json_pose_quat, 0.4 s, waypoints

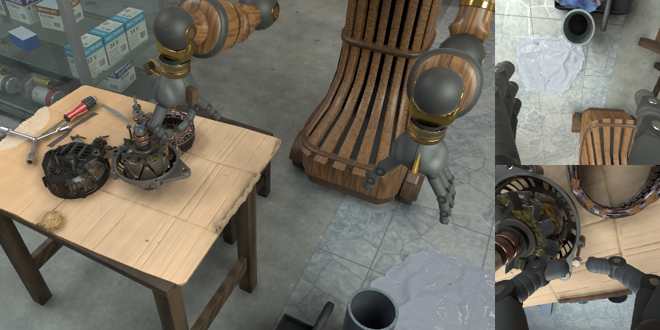R 655 -238 604, 10 -7 -99, -97 22 -11, 16, tips 0 -18 129, 23 102 130, 0 16 131, -23 102 130. L 579 237 577, 0 0 -100, 0 -100 0, 126, tips 0 76 145, 23 -74 147, 0 -74 147, -23 -74 147. Camera 1271 288 1242, -64 -37 -68, -48 88 -2
{"right": {"position": [0.655, -0.238, 0.604], "rotation": [0.018, -0.622, 0.781, -0.058], "gripper": 0.016, "thumb": [0.000, -0.018, 0.129], "index": [0.023, 0.102, 0.130], "middle": [0.000, 0.016, 0.131], "ring": [-0.023, 0.102, 0.130]}, "left": {"position": [0.579, 0.237, 0.577], "rotation": [0.000, -1.000, 0.000, 0.000], "gripper": 0.126, "thumb": [0.000, 0.076, 0.145], "index": [0.023, -0.074, 0.147], "middle": [0.000, -0.074, 0.147], "ring": [-0.023, -0.074, 0.147]}}

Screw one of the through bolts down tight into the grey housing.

{"right": {"position": [0.654, -0.239, 0.604], "rotation": [0.018, -0.620, 0.782, -0.059], "gripper": 0.007, "thumb": [0.000, -0.013, 0.129], "index": [0.023, 0.103, 0.130], "middle": [0.000, 0.011, 0.131], "ring": [-0.023, 0.102, 0.129]}}
